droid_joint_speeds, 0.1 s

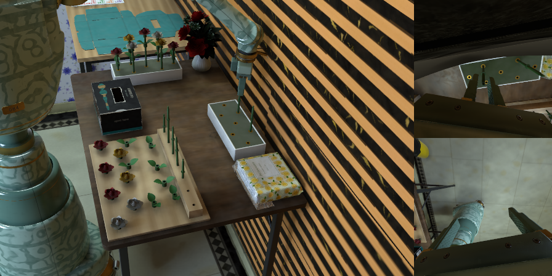R joints 64 67 -62 125 120 -118 95, 368 -298 283, 0 0 -100, 0 -100 0, 110. L joints 83 87 -121 58 135 -68 33, 260 711 145, -2 -4 -100, 78 -62 1, 22. Torso joints 400. Base. Camera 1339 -184 1040, -64 45 -62, 55 83 4

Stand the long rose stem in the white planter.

[0.00, 0.00, 0.00, 0.00, 0.00, 0.00, 0.00, 0.00, 0.30, 0.44, 0.38, 0.80, -0.66, -0.45, 0.52, 0.80, 0.000, 0.000, 0.000, 0.00]
